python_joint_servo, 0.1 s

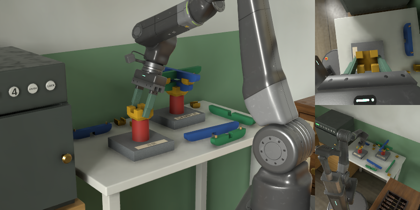R joints 16 26 87 24 65 -87, 511 -107 903, 18 32 -93, 88 -48 0, 58. Torso joints 327. Base. Camera -103 1054 1310, 41 -87 -28, -90 -43 -1
arm.servo_j([0.276, 0.446, 1.513, 0.410, 1.129, -1.515])
arm.gripper.move(0.058)
torso.move(0.327)
base.move(0.000, 0.000, 0.000)

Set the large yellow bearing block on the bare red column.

arm.servo_j([0.276, 0.444, 1.517, 0.410, 1.126, -1.515])
arm.gripper.move(0.048)
